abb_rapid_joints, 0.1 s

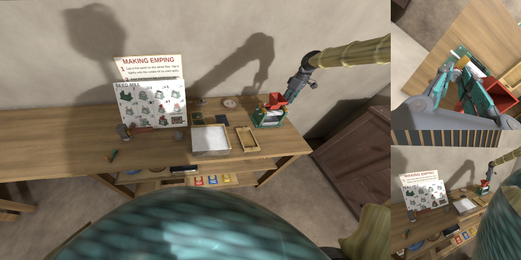R joints 127 35 21 77 135 62 152, 864 -452 176, -1 -1 -100, -64 77 0, 22. Torso joints 631. Camera 127 10 675, 63 10 -77, 15 -99 0
MoveAbsJ [127.5,34.6,21.5,77.0,135.2,61.8,151.5], vmax, fine, tool0;
g_MoveTo 21.9;
Set_torso [630.8];

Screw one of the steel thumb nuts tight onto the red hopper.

MoveAbsJ [127.5,34.6,21.3,77.2,135.3,61.6,152.1], vmax, fine, tool0;
g_MoveTo 32.1;
